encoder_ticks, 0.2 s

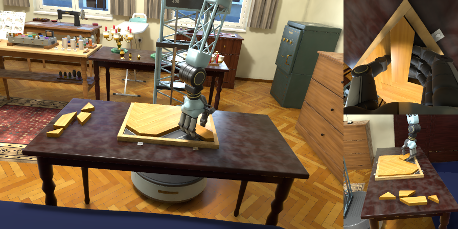R joints -17 78 -15 97 65 32 -6, 605 98 50, -21 20 -96, 68 -67 -29, 48, tips 0 -36 175, 30 35 178, 0 35 178, -30 35 178. Torso joints 822. Camera 1653 -26 612, -90 0 -43, -4 100 8
1859,2940,1881,3148,2783,2408,1975,48,0,-36,175,30,35,178,0,35,178,-30,35,178,822

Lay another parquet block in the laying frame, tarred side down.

1861,2942,1882,3147,2784,2405,1973,48,0,-36,175,30,36,178,0,36,178,-30,36,178,822
